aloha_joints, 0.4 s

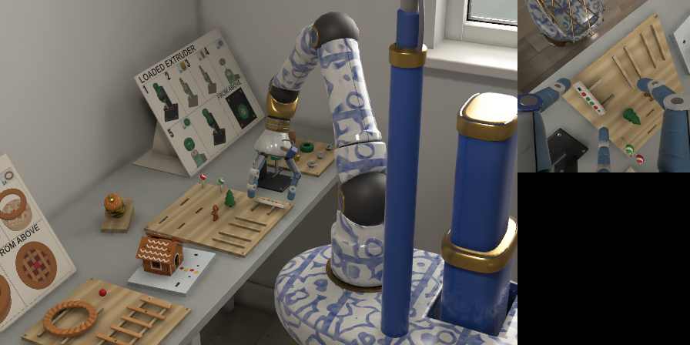R joints 51 36 10 101 13 57 -75, 414 -234 52, 4 36 -93, 91 38 18, 107, tips 0 -61 147, 53 31 147, -53 31 147. Torso joints 440. Base. Camera -475 1357 1085, 44 -76 -48, -88 -48 -4
[0.888, 0.620, 0.176, 1.767, 0.234, 0.997, -1.313, 0.75, 0.000, -0.061, 0.147, 0.053, 0.031, 0.147, -0.053, 0.031, 0.147, 0.440, 0.000, 0.000, 0.000]

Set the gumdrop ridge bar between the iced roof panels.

[0.887, 0.637, 0.186, 1.765, 0.221, 0.999, -1.345, 0.76, 0.000, -0.061, 0.147, 0.054, 0.031, 0.147, -0.054, 0.031, 0.147, 0.440, 0.000, 0.000, 0.000]
